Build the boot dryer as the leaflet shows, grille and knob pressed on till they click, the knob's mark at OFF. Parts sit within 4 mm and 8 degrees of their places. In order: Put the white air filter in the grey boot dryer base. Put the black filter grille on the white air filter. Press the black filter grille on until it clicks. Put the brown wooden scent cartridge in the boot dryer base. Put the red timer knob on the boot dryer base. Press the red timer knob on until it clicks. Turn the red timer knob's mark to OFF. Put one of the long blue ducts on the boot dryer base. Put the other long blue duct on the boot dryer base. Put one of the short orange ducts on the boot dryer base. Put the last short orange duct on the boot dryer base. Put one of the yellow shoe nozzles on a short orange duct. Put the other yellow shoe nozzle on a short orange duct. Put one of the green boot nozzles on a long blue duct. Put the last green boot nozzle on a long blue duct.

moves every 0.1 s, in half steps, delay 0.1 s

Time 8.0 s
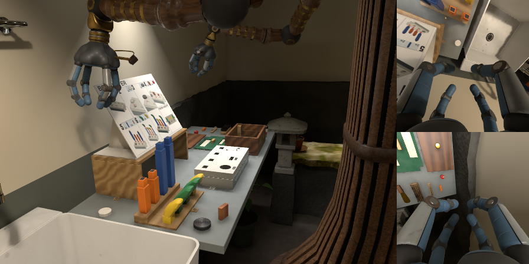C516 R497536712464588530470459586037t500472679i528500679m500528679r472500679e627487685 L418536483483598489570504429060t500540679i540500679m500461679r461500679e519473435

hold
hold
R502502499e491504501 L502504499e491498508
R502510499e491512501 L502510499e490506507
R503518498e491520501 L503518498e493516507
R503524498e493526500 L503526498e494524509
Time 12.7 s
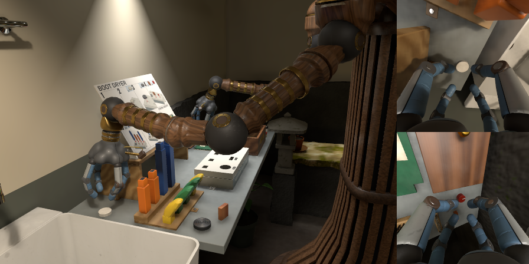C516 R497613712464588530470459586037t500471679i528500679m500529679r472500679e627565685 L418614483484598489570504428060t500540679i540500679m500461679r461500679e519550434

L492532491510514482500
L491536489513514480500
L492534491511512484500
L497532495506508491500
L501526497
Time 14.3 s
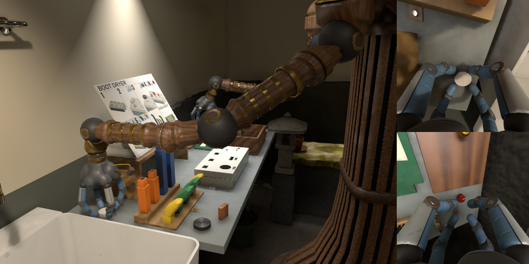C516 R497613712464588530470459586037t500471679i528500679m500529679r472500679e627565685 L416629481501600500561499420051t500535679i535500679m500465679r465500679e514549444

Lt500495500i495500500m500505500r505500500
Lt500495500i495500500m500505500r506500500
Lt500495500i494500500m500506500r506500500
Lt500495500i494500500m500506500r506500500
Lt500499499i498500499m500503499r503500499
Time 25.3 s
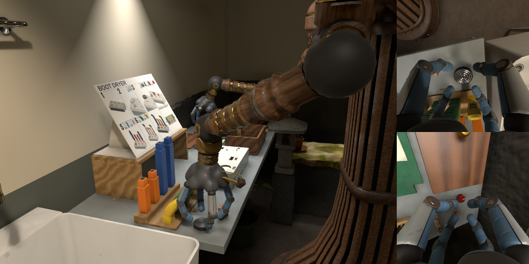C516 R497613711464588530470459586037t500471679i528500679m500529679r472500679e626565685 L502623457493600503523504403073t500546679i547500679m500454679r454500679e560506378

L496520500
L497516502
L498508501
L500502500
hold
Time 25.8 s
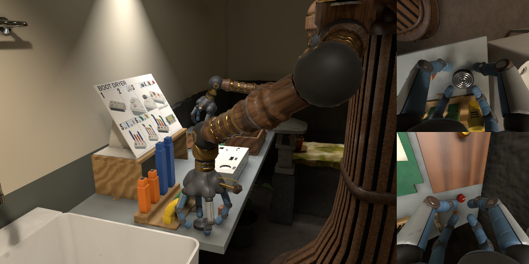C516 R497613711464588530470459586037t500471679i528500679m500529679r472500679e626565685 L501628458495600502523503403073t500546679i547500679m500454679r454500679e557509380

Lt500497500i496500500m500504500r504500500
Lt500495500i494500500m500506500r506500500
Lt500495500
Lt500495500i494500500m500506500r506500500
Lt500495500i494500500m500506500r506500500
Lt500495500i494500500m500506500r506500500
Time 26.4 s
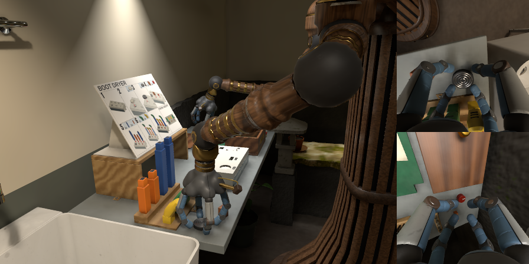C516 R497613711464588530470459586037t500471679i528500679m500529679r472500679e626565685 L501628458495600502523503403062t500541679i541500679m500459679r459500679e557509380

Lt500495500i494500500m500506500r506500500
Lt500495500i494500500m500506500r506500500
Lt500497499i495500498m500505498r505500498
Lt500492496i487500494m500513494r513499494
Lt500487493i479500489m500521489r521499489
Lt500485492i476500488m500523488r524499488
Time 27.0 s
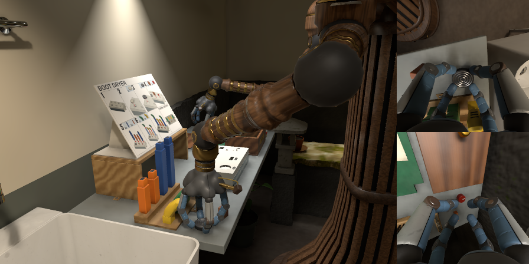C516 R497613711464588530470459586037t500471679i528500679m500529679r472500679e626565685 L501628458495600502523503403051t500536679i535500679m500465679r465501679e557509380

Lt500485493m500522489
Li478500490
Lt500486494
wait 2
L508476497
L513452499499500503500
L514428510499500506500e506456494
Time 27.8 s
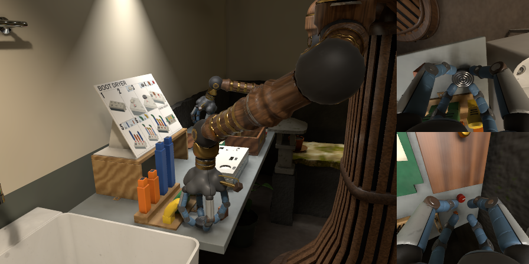C516 R497613711464588530470459586037t500471679i528500679m500529679r472500679e626565685 L501625457494600502523503403050t500535678i535500679m500466679r466501679e558508379

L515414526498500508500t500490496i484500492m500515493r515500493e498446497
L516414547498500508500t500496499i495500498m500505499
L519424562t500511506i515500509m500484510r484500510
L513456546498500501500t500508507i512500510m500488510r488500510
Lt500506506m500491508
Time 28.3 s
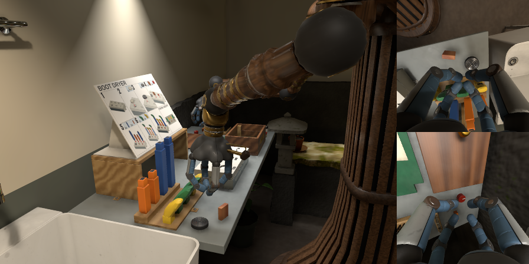C516 R497613712464588530470459586037t500471679i528500679m500529679r472500679e626565685 L505604468488599500522503403025t500525675i519500673m500481674r481500674e556496379

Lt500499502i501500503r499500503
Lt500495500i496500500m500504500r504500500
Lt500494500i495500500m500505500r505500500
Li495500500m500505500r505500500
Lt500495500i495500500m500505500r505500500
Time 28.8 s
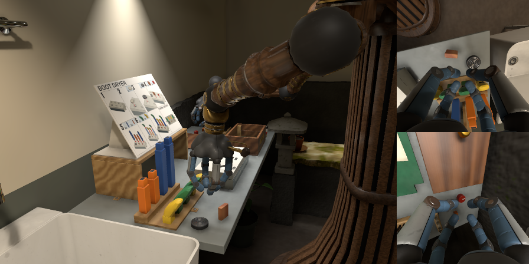C516 R497613711464588530470459586037t500471679i528500679m500529679r472500679e626565685 L506604468488599500523503403025t500523679i521500679m500478679r479500679e555496380

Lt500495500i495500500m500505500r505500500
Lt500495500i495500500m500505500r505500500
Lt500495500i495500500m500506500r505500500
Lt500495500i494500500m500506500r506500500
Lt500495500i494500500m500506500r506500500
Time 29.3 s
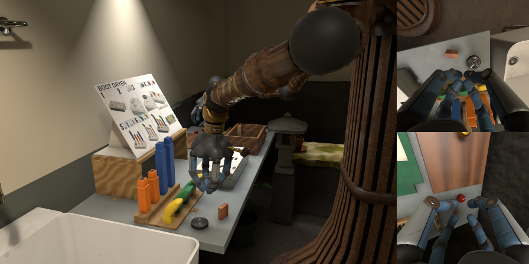C516 R497613711464588530470459586037t500471679i528500679m500529679r472500679e626565685 L505604469488599500522503403011t500516679i515500679m500485679r485500679e555496380

Lt500495500i494500500m500506500r506500500
Lt500494500i493500499m500507499r507500499
L502502496t500501499i503500498m500497498r497500498
L498512482501504497500t500508499i509500498m500491498r491500498
L493524467500508493500t500514499i514500498m500486498r486500498
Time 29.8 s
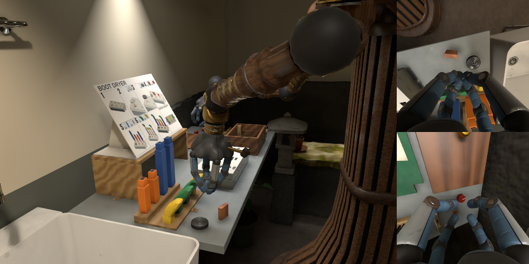C516 R497613711464588530470459586037t500471679i528500679m500529679r472500679e626565685 L505604468489599500522503402006t500513680i512500680m500488680r488500680e555496380

L490530459502508492500t500517500i518500500m500482500r482500500
L489534457502508492500t500518500i519500501m500481501r481500501
L489536457502508492500t500518499i520500500m500480500r480500500
L489538464500508493500t500518499i520500500m500480500r480500500
L492540477500506496500t500518500i520500500m500480500r480500500
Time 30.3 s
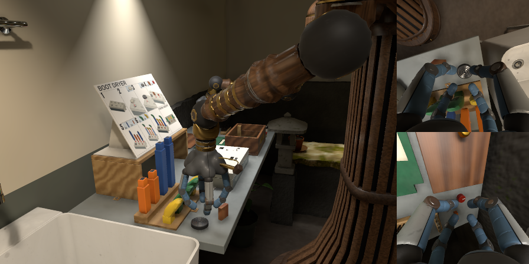C516 R497613711464588530470459586037t500471679i528500679m500529679r472500679e626565685 L502614457497600502514503401056t500539679i537500679m500463679r463500679e558497378

L495538489t500515500i517500500m500483500r483500500
L498536497500500500500
L496532500e485518507
L497528502r498500500
L498522504
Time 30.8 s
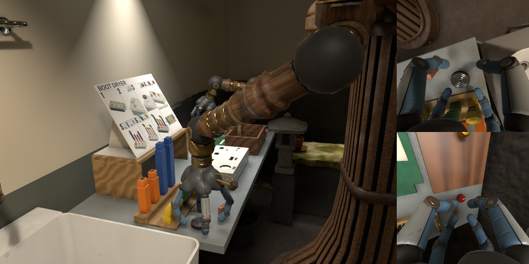C516 R497613711464588530470459586037t500471679i528500679m500529679r472500679e626565685 L500624455499600502512502401093t500556679i556500679m500444679r444500679e557503379

L497520502
L497516502
L499508503
hold
hold
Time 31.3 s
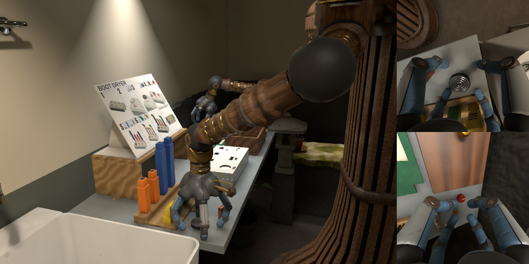C516 R497613711464588530470459586037t500471679i528500679m500529679r472500679e626565685 L499629455499600502512502401094t500556679i557500679m500443679r443500679e555507381

Lt500497500i497500500m500503500r503500500
Lt500496500i496500500m500505500r504500500
L502500499t500496500i496500500r504500500
Lt500496500i496500500m500505500r504500500
Lt500496500i496500500m500505500r504500500
Lt500496500i496500500m500505500r504500500
Lt500496500i496500500m500505500r504500500
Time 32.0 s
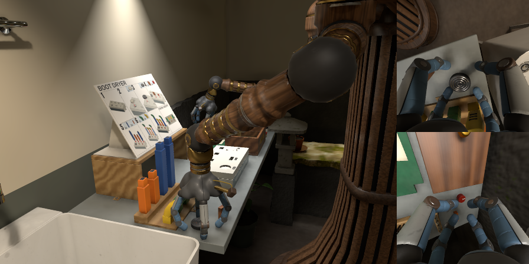C516 R497613711464588530470459586037t500471679i528500679m500529679r472500679e626565685 L499629455499600502512502401082t500551678i552500679m500449679r449500679e555507381

Lt500496500i496500500m500505500r504500500
Lt500496500i496500500m500505500r504500500
Lt500496500i496500500m500505500r504500500
Lt500496500i496500500m500505500r504500500
Lt500496500i496500500m500505500r504500500
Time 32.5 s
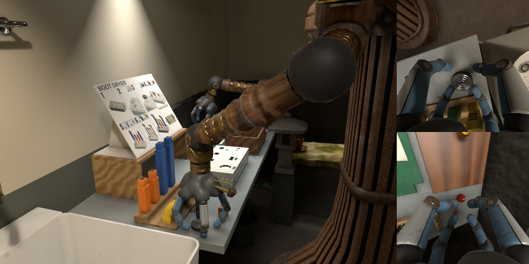C516 R497613711464588530470459586037t500471679i528500679m500529679r472500679e626565685 L499629455499600502512502401068t500544678i546500678m500456679r454500678e555507381

Lt500496500i496500500m500505500r504500500
Lt500496500i496500500m500505500r504500500
Lt500496500i496500500m500505500r504500500
Lt500496500i496500500m500505500r504500500
Lt500496500i496500500m500505500r504500500
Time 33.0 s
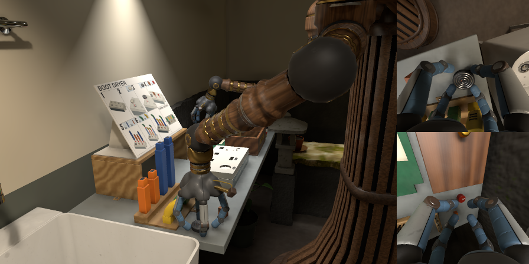C516 R497613711464588530470459586037t500471679i528500679m500529679r472500679e626565685 L499629455499600502512502401055t500538678i540500678m500463679r460500679e555507381

Lt500501500i496500500m500500499r499500500
Li496500500m500500499r499500500
Li496500500
Li496500500
Li496500500
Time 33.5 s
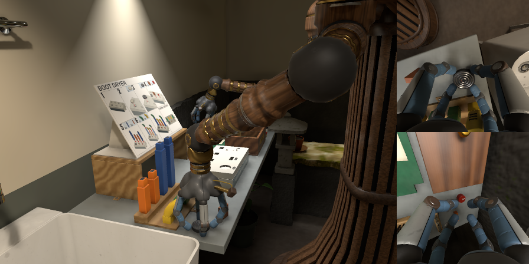C516 R497613711464588530470459586037t500471679i528500679m500529679r472500679e626565685 L499629455499600502512502401055t500538679i535500679m500464679r460500679e555507381

Li499500500r502500500
Lt500494497i491500496m500509496r510500496
Lt500488495i484500492m500517492r519500492
Lt500485494i479500489m500522490r523500490
Lm499520491
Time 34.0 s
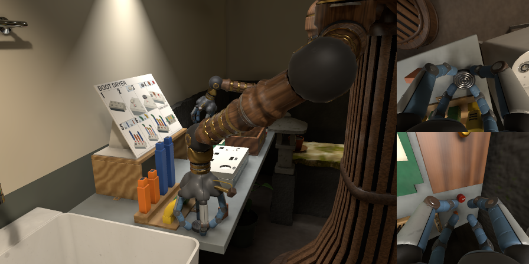C516 R497613711464588530470459586037t500471679i528500679m500529679r472500679e626565685 L499629455499600502512502401050t500536677i532501678m501467677r462500678e555507381

Lt500487495i481499491m499519492r521500491
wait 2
Li481500491
hold
L502498499
hold
L503498498
hold
L502498499
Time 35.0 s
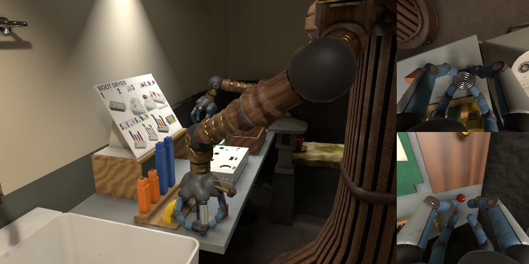C516 R497613711464588530470459586037t500471679i528500679m500529679r472500679e626565685 L499629455499600502512502401049t500536678i531500678m501467677r462500678e555507380

hold
L504484500
L509462499
L510436501499500503500
L508412505499500506500
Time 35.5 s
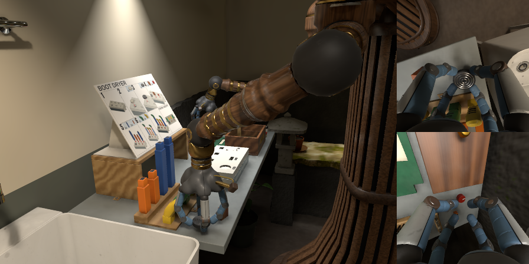C516 R497613711464588530470459586037t500471679i528500679m500529679r472500679e626565685 L500623455498600502512502401049t500536678i531500678m501467677r462500678e556504380

L507400507498500508500e515432493
L508394512498500508500e512426497
L509398525497500507500e500434504
L513404542498500504500e488442510
L520420564500500500500e466454522
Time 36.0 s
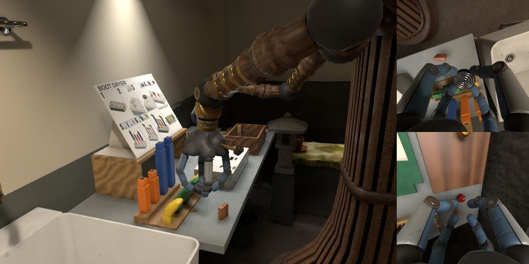C516 R497613711464588530470459586037t500471679i528500679m500529679r472500679e626565685 L502596459491600500512501401049t500536678i531500678m501467677r462500678e561486378

L524440582502500496500e447472529
L528462594503500493500e426492543
L529480600502500492500e412506552
L530496602502500492500e408520557
L532510601503502493500e408530564
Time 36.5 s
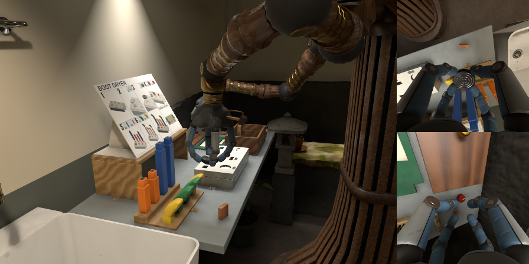C516 R497613711464588530470459586037t500471679i528500679m500529679r472500679e626565685 L509584483495600501513501401049t500536678i531500678m501467677r462500678e545480387

L531520599502502496500e408538571
L532530598502500496500e411548576
L530538595e416550583
L529542593
L529546593
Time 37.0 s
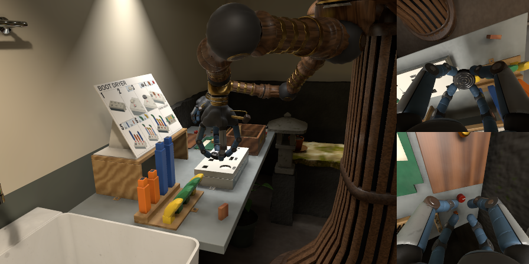C516 R497613712464588530470459586037t500471679i528500679m500529679r472500679e626565685 L517592511499600501512501401049t500536678i531500678m501467677r462500678e521490408

L530548590
L527548582e448554593
L524548575
L518546553
L511540524
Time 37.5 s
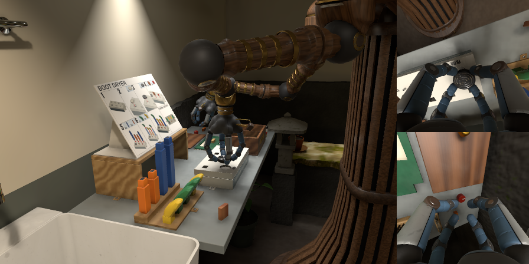C516 R497613712464588530470459586037t500471679i528500679m500529679r472500679e626565685 L524606534499600501512501401049t500536678i531500678m501467677r462500678e504506434

L505524504
L502508496
L501500497
hold
hold
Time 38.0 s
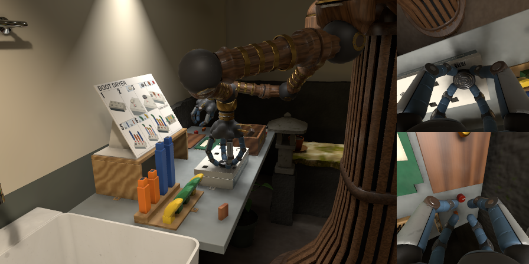C516 R497613712464588530470459586037t500471679i528500679m500529679r472500679e626565685 L525611536499600502512502401049t500536678i531500678m501467677r462500678e503511438

hold
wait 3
L502500496
L501500494
hold
L501498497t500486494i482501492m498519492
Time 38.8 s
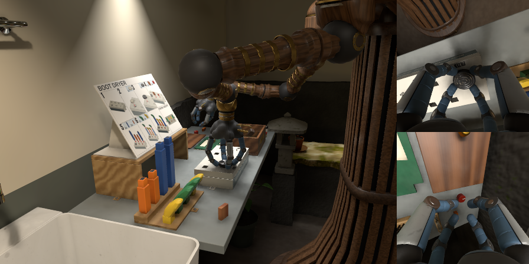C516 R497613712464588530470459586037t500471679i528500679m500529679r472500679e626565685 L525611536499600502512502401049t500536678i531500678m501467677r462500678e503511437

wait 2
L502502499
L502508499
L502508499
L502504499
hold
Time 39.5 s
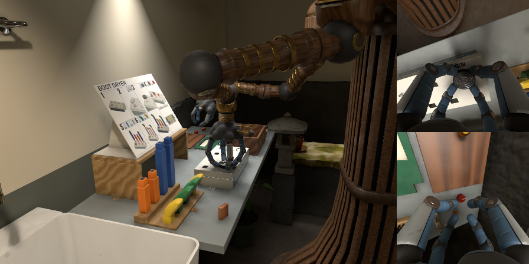C516 R497613712464588530470459586037t500471679i528500679m500529679r472500679e626565685 L525612536499600502512502401049t500536678i532500678m500467677r462500678e503512437

hold
Lt500490496i487500494m499513494r515500494
Lt500497499i496500499m500504499r505500499
L502500496501500502500t500501500i501500500m500499500r499500500
Lt500502500i501500500m500499500r499500500
Li501500500
hold
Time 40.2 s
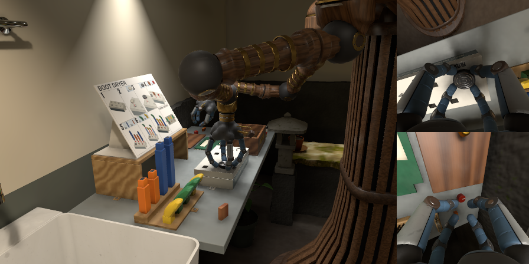C516 R497613712464588530470459586037t500471679i528500679m500529679r472500679e626565685 L525612536498600502512502401053t500538678i533500678m501465678r460500679e503512437

L501498497500500500500
L499486498499500498500
L496476498
L496474498497500499500i500501499r501500499
L498478497t500499501i498500501m499498501r499500500e494478506
L499488498499500498500t500494501i492500501
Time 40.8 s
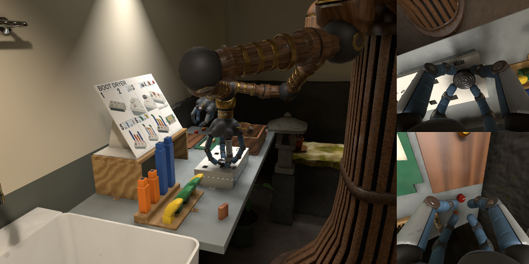C516 R497613712464588530470459586037t500471679i528500679m500529679r472500679e626565685 L524608536499600501512501401054t500538678i534500678m501465678r460500678e503510438

Lt500502501i490500501
L501502497t500501500i499500499m500501500r501500500
Lt500495497i493501495m500510496r512500496
L503502498t500488494i486500490m500518492r520500492
L503502498t500485494i480500489m500521490r523500491
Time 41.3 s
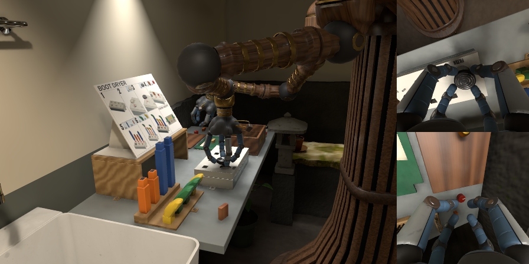C516 R497613712464588530470459586037t500471679i528500679m500529679r472500679e626565685 L524607536500600500512500401053t500537678i530500679m500465678r458500679e503508438

L502502499
L501502497t500488495i482500491m500519492
hold
Lm499518492
hold
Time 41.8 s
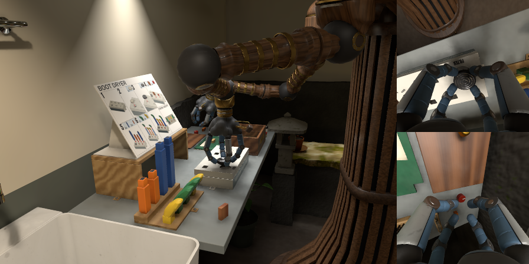C516 R497613712464588530470459586037t500471679i528500679m500529679r472500679e626565685 L524608536500600500512500401049t500535678i529500677m501467677r460500678e503508438

hold
L502500499
L502506499
L501512497
L501512497
L502512496
L503512498
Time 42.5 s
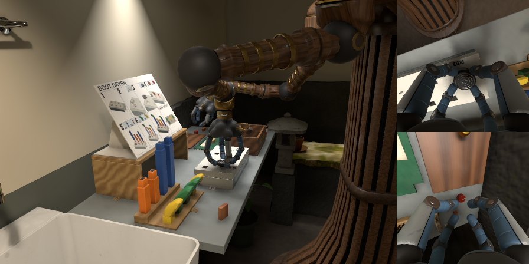C516 R497613712464588530470459586037t500471679i528500679m500529679r472500679e626565685 L524610536500600500512500401049t500535678i529500677m500467677r460500678e503510438

L502510499
L502506499
hold
hold
L501504497
